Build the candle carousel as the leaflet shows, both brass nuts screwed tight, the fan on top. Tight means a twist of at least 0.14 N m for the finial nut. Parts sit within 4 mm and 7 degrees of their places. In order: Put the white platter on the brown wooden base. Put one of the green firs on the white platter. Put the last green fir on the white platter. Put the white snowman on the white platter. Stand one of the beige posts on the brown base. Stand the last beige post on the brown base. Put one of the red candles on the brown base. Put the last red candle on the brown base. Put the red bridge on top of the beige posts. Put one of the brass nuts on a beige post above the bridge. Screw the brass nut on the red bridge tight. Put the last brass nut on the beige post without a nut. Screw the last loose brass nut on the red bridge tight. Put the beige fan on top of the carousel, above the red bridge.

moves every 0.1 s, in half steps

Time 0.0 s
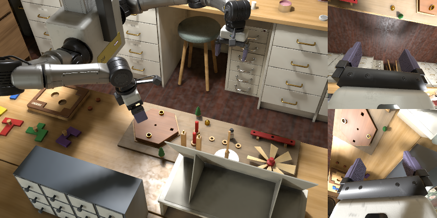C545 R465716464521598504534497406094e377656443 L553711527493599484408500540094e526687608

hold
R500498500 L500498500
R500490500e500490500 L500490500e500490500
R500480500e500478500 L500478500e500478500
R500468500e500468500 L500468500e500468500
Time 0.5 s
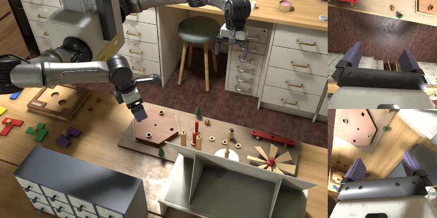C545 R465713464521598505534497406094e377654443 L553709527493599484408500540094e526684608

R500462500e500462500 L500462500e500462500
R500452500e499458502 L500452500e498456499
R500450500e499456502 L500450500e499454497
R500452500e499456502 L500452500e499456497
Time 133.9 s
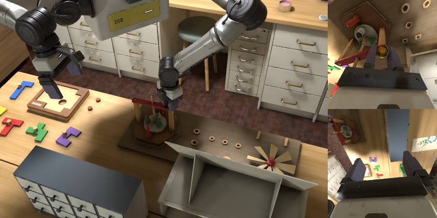C545 R424658434519598490466497406094e344597474 L493742493499600500561501421035e556644498

hold
hold
hold
L500486500498498499500
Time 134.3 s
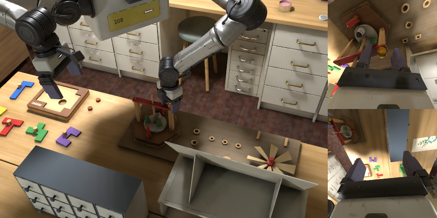C545 R424658434519598490466497406094e344597474 L493742493499600500561501421050e556644498

L502464501497492501500
L506456502497482503500
L511466506495472502500
L512478509492464503500
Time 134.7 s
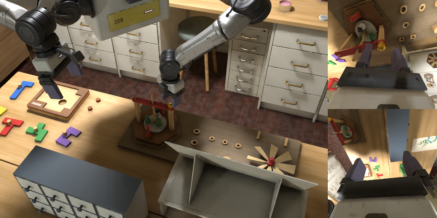C545 R424658434519598490466497406094e344597474 L494735494498600497570499428050e559639501

L513486511494462504500
L515488512493462506500
L515488512493462506500
L517490513493462506500
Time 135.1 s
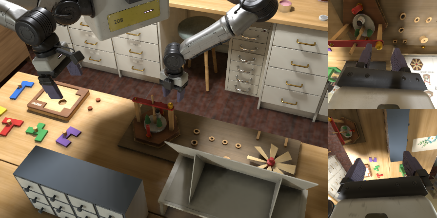C545 R424658434519598490466497406094e343597474 L497732496496600491587499451050e567641506

L515492510493462506500
L517494511493462506500e532514527
L517494511493462508500e536514530
L520494510495462509500
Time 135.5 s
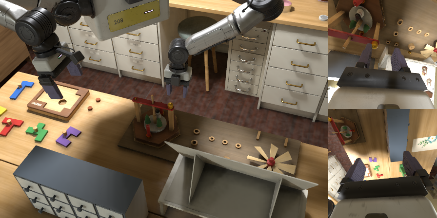C545 R424658434519598490466497406094e343597474 L500730498494599485597502477050e574645512

L520496510495462509500
L519500507494464511500
L519500505494464511500
L521500501496462511500
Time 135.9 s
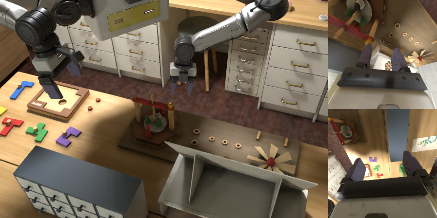C545 R424658434519598490466497406094e343597474 L504730500492597479600509504050e581650520

L520502499496462511500
L521506495496464511500
L522510491495464513500
L523512485495464513500
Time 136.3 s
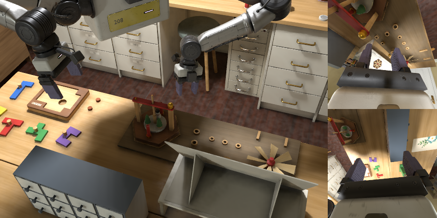C545 R424658434519598490466497406094e344597474 L509731499490596474594518530050e587656529

L522514481495464513500e518520532
L524516477495464513500e514522531
L524518477497464514500
L524518475496464516500
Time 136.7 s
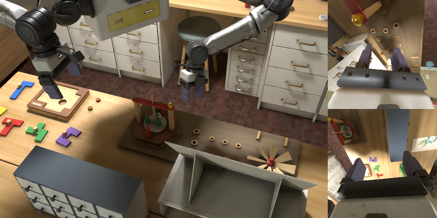C545 R424658434519598490466497406094e344597474 L514734495488594468580528553050e591661536

L524518471496464516500
L524520471496464516500
L525522469496466516500
L525522467496466518500
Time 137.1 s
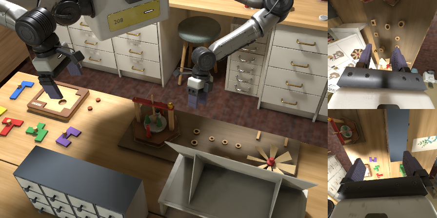C545 R424658434519598490466497406094e344597474 L519738488486592463560538571050e592667542

L525522467497466518500
L525522467497466518500
L526522465497466518500
L526524465497466520500e499522515
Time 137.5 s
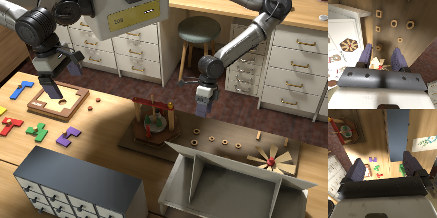C545 R424658434519598490466497406094e344597474 L524743481484589457535545582050e593673547

L526524465497466520500
L524522464497466520500
L524522464499466521500
L524524464499468521500
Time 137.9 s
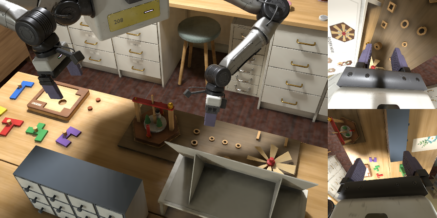C545 R424658434519598490466497406094e344597474 L529747474483586452510550586050e592678549

L524524464499468521500
L524522464499468521500
L526522465498468523500
L526522465498468523500
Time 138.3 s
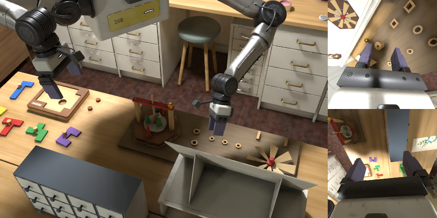C545 R424658434519598490466497406094e344597474 L535753466481583447478549584050e590684550

L523522466500470523500
L522522464500470523500e489520496
L524522464499470525500e488520493
L523522466499470525500e485522494
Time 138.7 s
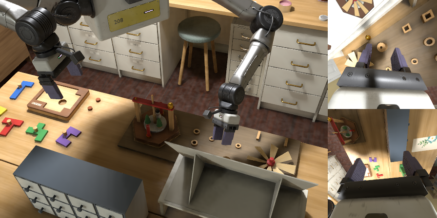C545 R424658434519598490466497406094e344597474 L540758458479579442452543576050e587688549

L523522466499470525500
L520520463499470525500
L520522463501470526500
L520522463501472526500
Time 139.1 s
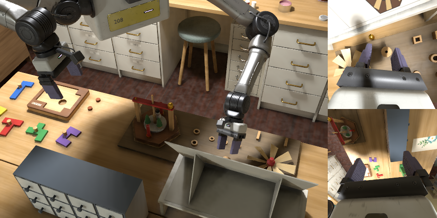C545 R424658434519598490466497406094e344597474 L544762450477575438429531563050e583693548

L519522462501472526500
L516522463500472528500
L514526463500472528500
L512528462500472528500
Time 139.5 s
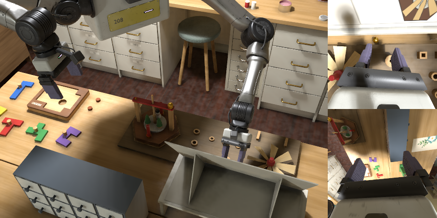C545 R424658434519598490466497406094e344597474 L548768443476571433413514547050e578698543

L509530459500474528500
L503528463500480522500
L499522474500488511500e478504468
L497516484e487500478
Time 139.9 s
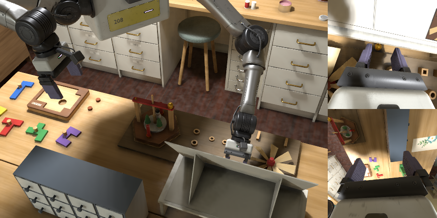C545 R424658434519598490466497406094e344597474 L549773435475567430406500534050e572700537

L499508491500500500500e492500486
L500504496
hold
L498502499
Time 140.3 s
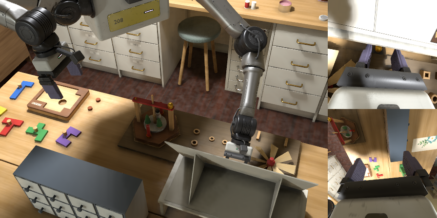C545 R424658434519598490466497406094e344597474 L548774434475567430406500534050e571700535

hold
hold
hold
L496518482504500500500
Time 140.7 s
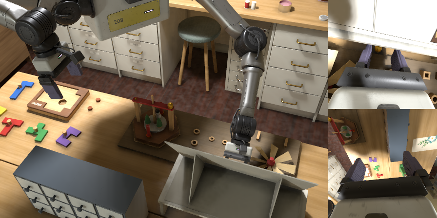C545 R424658434519598490466497406094e344597474 L548775434475567430406500534050e571700535

L491534467507500498500
L486532463
L493526478
L499514491
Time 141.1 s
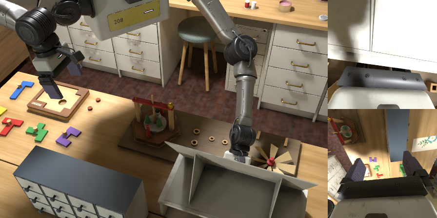C545 R424658434519598490466497406094e344597474 L546781428475569432406500534050e561705528

hold
hold
hold
L501500498500500500468
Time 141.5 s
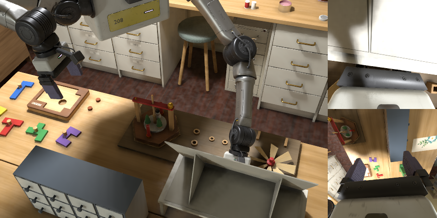C545 R424658434519598490466497406094e344597474 L546781428476569432406500534050e561705528

hold
hold
hold
hold
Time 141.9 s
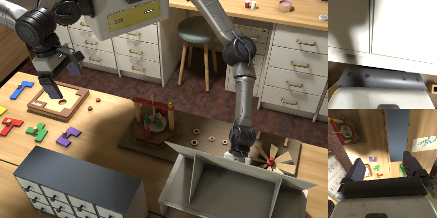C545 R424658434519598490466497406094e344597474 L546781427476569432406500534026e560705527

hold
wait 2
L500498500500500500495
L500490500
L499480502
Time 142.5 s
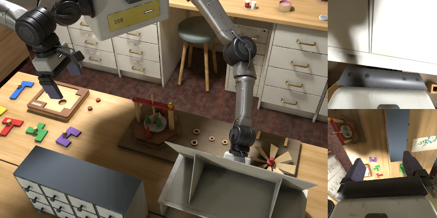C545 R424658434519598490466497406094e344597474 L546781427476569432406500534022e561705528

L503476508
L506476519
L510470530
L512464537
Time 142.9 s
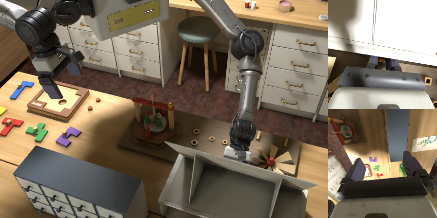C545 R424658434519598490466497406094e344597474 L548775431476569432406500534021e569699530

L505464538500504500500
L492470540503508499500
L469472542503512499500
L451470546503518497500
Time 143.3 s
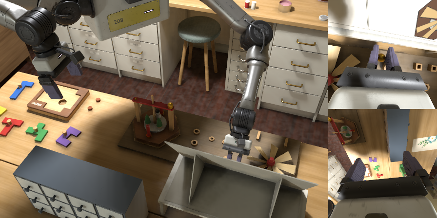C545 R424658434519598490466497406094e343597474 L546768439473570434408500538021e577695538

L430470550505524498500
L415466549505526498500
L408464551505528498500e512488509
L407462553503526499500e511488506
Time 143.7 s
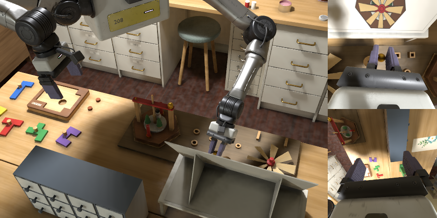C545 R424658434519598490466497406094e343597474 L529761450464573442416501554021e581694543

L410458552503526499500
L409458553503526499500
L411456554503526499500
L412456557504526501500
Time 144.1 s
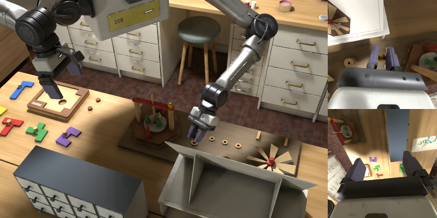C545 R424658434519598490466497406094e344597474 L511752461455574451427501568021e582692543

L413454555502526501500e499490485
L413454555502528501500e495490479
L415452556502528501500e494490476
L417450556501528503500e491490473
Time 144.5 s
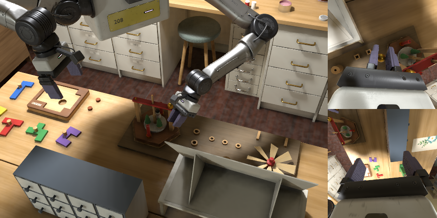C545 R424658434519598490466497406094e344597474 L493742473446575461442500581021e581691540

L417450556499528502500e488492470
L417450556499528504500e481496465
L416454558499528504500e477500464
L417460563500528504500e471506463
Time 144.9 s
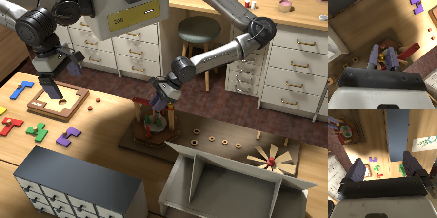C545 R424658434519598490466497406094e344597474 L475732485438573472459500591021e578690533

L418474570499528504500e467514468
L424492578498528506500e467524479
L434508578498526506500e468532488
L445518567498524506500e470534495
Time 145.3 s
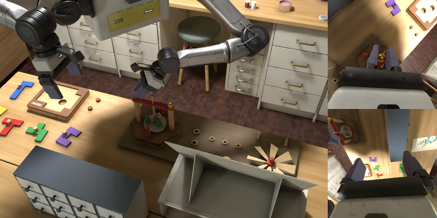C545 R424658434519598490466497406094e344597474 L461729499432571483476500597021e571695528

L467522541499516504500e481524499
L487522517e492512503
L499516502
L500508500
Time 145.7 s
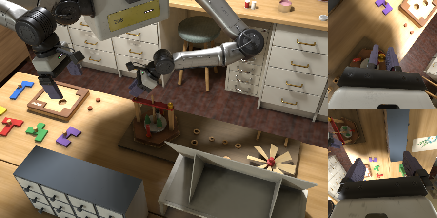C545 R424658434519598490466497406094e344597474 L455734507429570489485501599021e568698528

L501504498
hold
hold
L500500500
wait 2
L499506502501500503500
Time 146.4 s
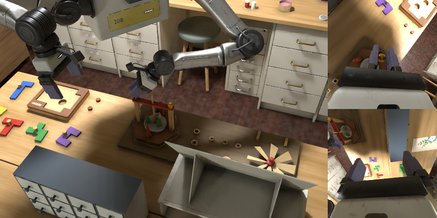C545 R424658434519598490466497406094e344597474 L455735506429570489485501599021e568699529

L497510501
L497510501502500501500
L498506499
L500508500
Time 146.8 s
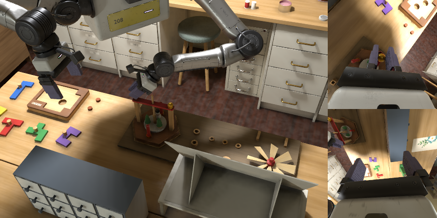C545 R424658434519598490466497406094e344597474 L455736507429569490485499599021e567700529

L502508501
L500506500
L500504500
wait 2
L500504500500500500515
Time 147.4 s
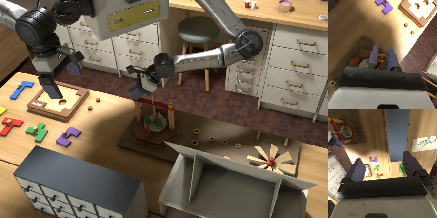C545 R424658434519598490466497406094e344597474 L455737507428569490485499599021e567700530

L500504500500500500510
hold
hold
hold
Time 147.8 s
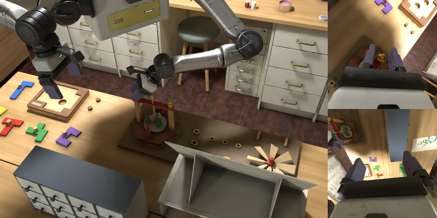C545 R424658434519598490466497406094e344597474 L455738507428569490485499599032e567700530

hold
L502500501501500492500
L502502501504500478500
L502504501504500467500
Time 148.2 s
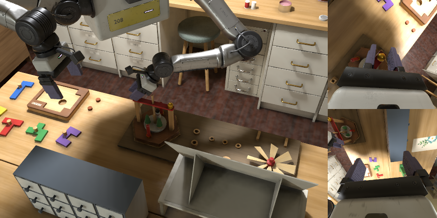C545 R424658434519598490466497406094e344597474 L455738507433574491485499599031e566700527

L503504499505500463500
L504504500505500463500
L504506500505500463500e459474444
L506506500505500463500
